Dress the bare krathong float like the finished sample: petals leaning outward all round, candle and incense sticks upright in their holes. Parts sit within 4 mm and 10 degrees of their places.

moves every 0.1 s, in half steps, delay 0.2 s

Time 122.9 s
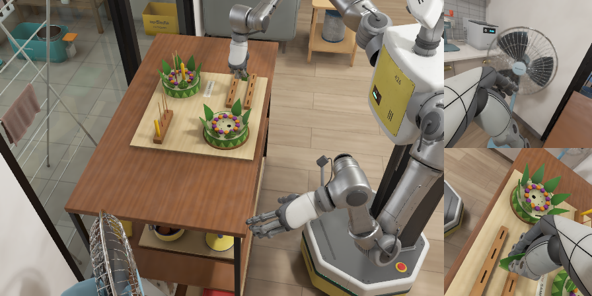C546 R512755595516592535461538416002t517542635i526559636m507561636r490543570e577675653 L521732412442568545567509573103t509510633i525388635m507387635r489387631e606779414

R489496482500540500500
R487496481500540500500
R489496482499538502500
R489494482499538502500
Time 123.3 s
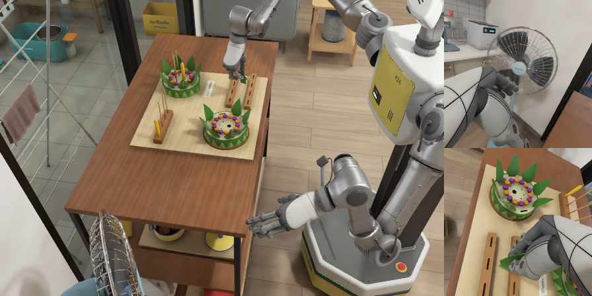C546 R509755591525592529439538431002t517542635i526559636m507561636r490543570e574675651 L521732412442568545567509573103t509510633i525388635m507387635r489387631e606779414

R491496482500540500500
R489496482500540500500
R489496482499540502500
R489496482499540502500e481498486
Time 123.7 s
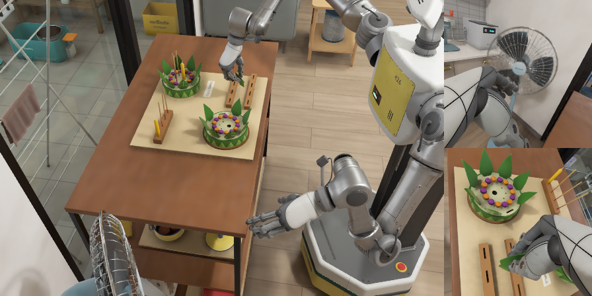C546 R507754587532592520421538451002t517542635i526559636m507561636r490543570e571675650 L521732412442568545567509573103t509510633i525388635m507387635r489387631e606779414

R491496482500540500500e480496483
R489494482500538500500e478498483
R489496482499538502500e481500486
R490496484501540503500
